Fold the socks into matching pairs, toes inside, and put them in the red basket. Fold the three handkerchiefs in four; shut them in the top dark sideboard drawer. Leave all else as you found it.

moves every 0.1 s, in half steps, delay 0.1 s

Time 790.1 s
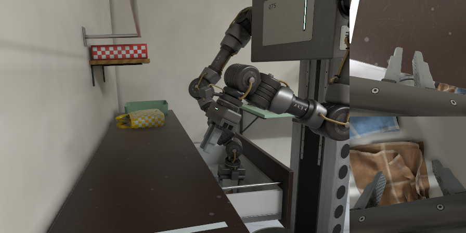C512 R556648498491600499599509513076e532534536 L520563409453588494479496598018e614548421

R502502501
hold
R500500500501500498500
hold
hold
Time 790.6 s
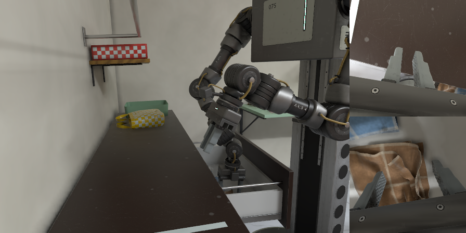C512 R556648498492600499599508513076e532535536 L520563409453588494479496598018e614548421

hold
R500496500
R499490502
R496486503
R495484502
R492484503499500497500
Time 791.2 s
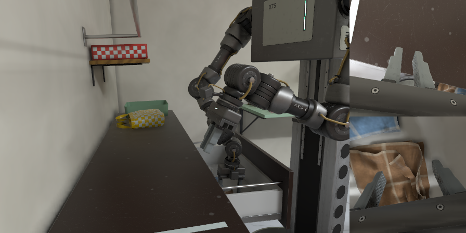C512 R556646498492600499599508513076e530533537 L520563408453588494479496598018e614548421

R491488505
R488494506502500496500
R489498504502500496500
R488500503500500496500
R485500504500500496500
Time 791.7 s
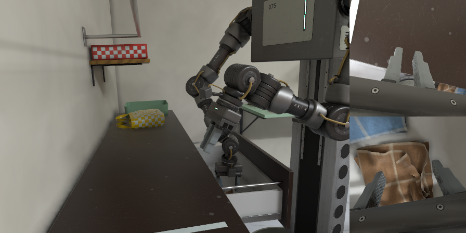C512 R553644499495600500599506513076e528532538 L520563409453588494479496598018e614548421

R485500504
R488500503501500498500
hold
hold
hold
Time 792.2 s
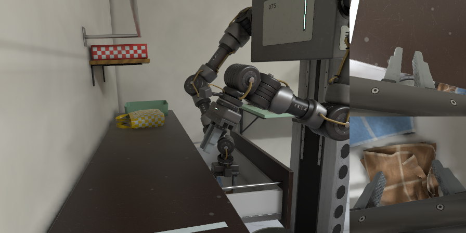C512 R551644499497600500599503513076e527531539 L520563409453588494479496598018e614548421

R500500500500500500493
hold
hold
R500500500500500500493
hold
R500498500500500500493
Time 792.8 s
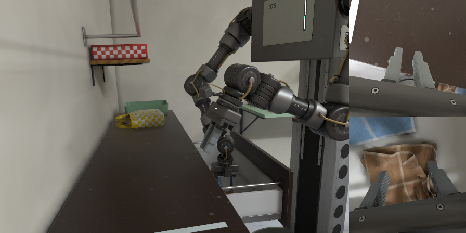C512 R551644499497600500599503513062e527531539 L520563409453588494479496598018e614548421

hold
R500500500500500500493
hold
R500500500500500500493
hold
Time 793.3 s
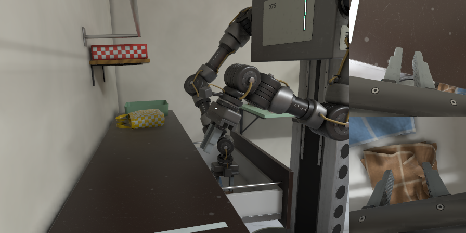C512 R551644499497600500599503513042e527531539 L520563409453588494479496598018e614548421

R500500500500500500493
hold
R500500500500500500493
hold
R500500500500500500493
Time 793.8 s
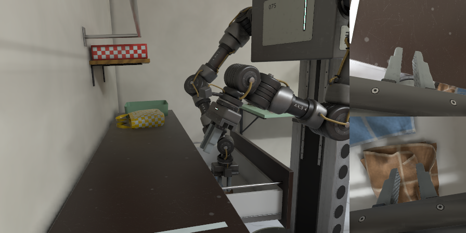C512 R551644499497600500599503513027e527531539 L520563409453588494479496598018e614548421

hold
R500500500500500500493
hold
R500500500500500500495
hold
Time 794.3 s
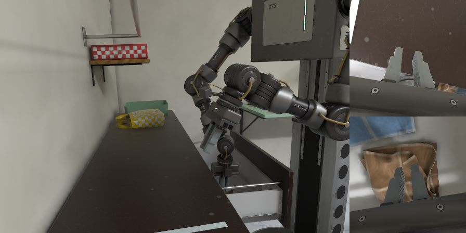C512 R551644499497600500599503513006e527531539 L520563409453588494479496598018e614548421

R500500500500500500497
hold
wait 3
R500502500
R502506501
R502512501
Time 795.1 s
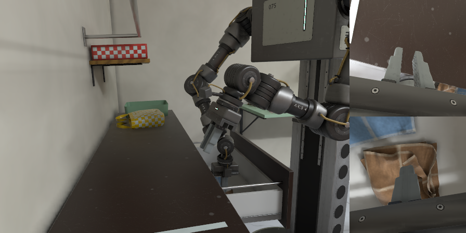C512 R551645499497600500599503513000e527531539 L520563409453588494479496598018e614548421

R500514500
R499516502
R501516503
R502514501
R500510500
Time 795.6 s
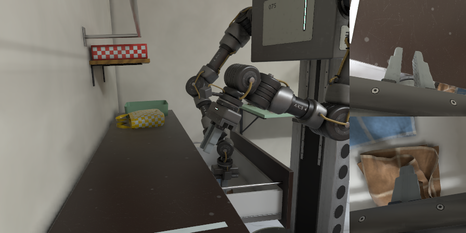C512 R551648500497600500599503513000e529533537 L520563409453588494479496598018e614548421

R500506500
hold
hold
hold
R502500501
R504500502
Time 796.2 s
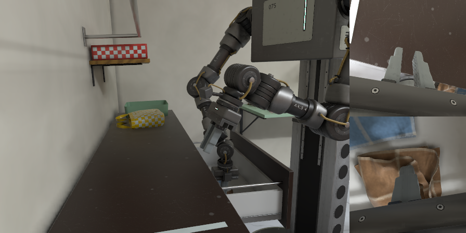C512 R551650500497600500599503513000e530533537 L520563408453588494479496598018e614548421

R507500503
R509500504
R511500505
R511500505
R511500505
